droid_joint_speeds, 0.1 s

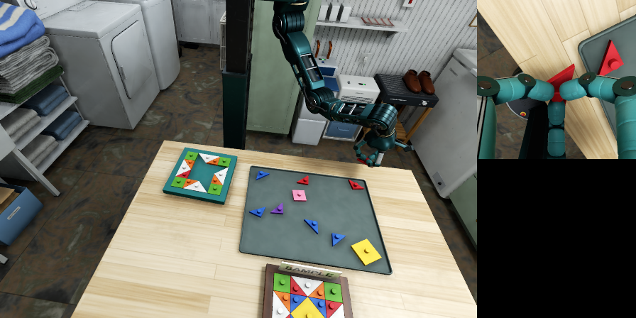R joints 54 49 69 43 -109 110, 450 -385 77, 0 0 -100, -83 -56 0, 9, tips 0 -12 136, 11 6 136, -11 7 136. Torso joints 603. Base. Camera 30 -1082 732, -8 68 -73, 99 15 4

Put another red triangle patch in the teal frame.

[-0.02, 0.02, -0.07, -0.02, 0.03, -0.02, 1.00, 0.000, 0.000, 0.000, 0.000, 0.000, 0.000, 0.000, 0.000, 0.000, 0.000, -0.130, -0.001, 0.17]
